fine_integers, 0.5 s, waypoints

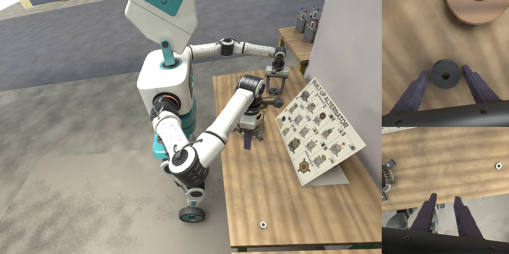R 359 -300 249, 0 0 -100, -29 -96 0, 37. L 625 294 14, 0 0 -100, -93 36 0, 73. Base. Camera 257 -817 887, -14 69 -71, 99 3 -16
35939,-30036,24906,31058,-4541,-39,3726,62491,29367,1407,17695,-25938,-10,7335,0,0,0

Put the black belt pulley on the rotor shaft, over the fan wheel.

35945,-30003,24912,31057,-4543,-33,3726,62505,29386,1414,17704,-25934,3,4724,-1,3,-2
